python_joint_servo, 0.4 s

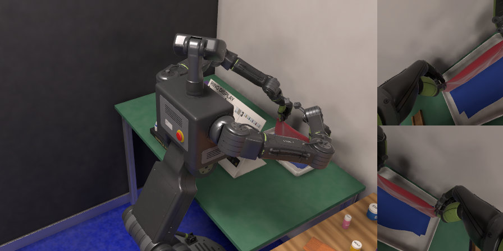R joints 73 31 -84 82 -127 60 -123, 603 -114 128, -8 11 -99, 100 5 -7, 0, tips 17 39 124, 22 53 124, 4 50 121, -12 55 122, -27 57 109. L joints 93 21 -116 79 64 -51 69, 604 91 126, -8 3 -100, -99 7 8, 0, tips 18 -39 125, 21 -53 124, 4 -50 122, -13 -55 122, -28 -57 109. Torso joints 479. Base. Camera -722 -1112 1347, 44 68 -59, 84 -54 1
right.servo_j([1.282, 0.547, -1.469, 1.432, -2.216, 1.048, -2.139])
right.gripper.move(0.000)
right.move_thumb(0.017, 0.039, 0.124)
right.move_index(0.022, 0.053, 0.124)
right.move_middle(0.004, 0.050, 0.121)
right.move_ring(-0.012, 0.055, 0.122)
right.move_little(-0.027, 0.057, 0.109)
left.servo_j([1.631, 0.373, -2.026, 1.381, 1.123, -0.883, 1.211])
left.gripper.move(0.000)
left.move_thumb(0.018, -0.039, 0.125)
left.move_index(0.021, -0.053, 0.124)
left.move_middle(0.004, -0.050, 0.122)
left.move_ring(-0.013, -0.055, 0.122)
left.move_little(-0.028, -0.057, 0.109)
torso.move(0.479)
base.move(0.000, 0.000, 0.000)

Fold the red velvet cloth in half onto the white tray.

right.servo_j([1.305, 0.530, -1.461, 1.392, -2.223, 1.033, -2.159])
right.move_thumb(0.018, 0.045, 0.123)
right.move_index(0.021, 0.047, 0.122)
right.move_middle(0.004, 0.048, 0.120)
right.move_ring(-0.013, 0.056, 0.121)
left.servo_j([1.641, 0.362, -2.011, 1.341, 1.116, -0.876, 1.189])
left.move_thumb(0.019, -0.045, 0.123)
left.move_index(0.020, -0.047, 0.122)
left.move_middle(0.004, -0.051, 0.122)
left.move_ring(-0.013, -0.056, 0.122)
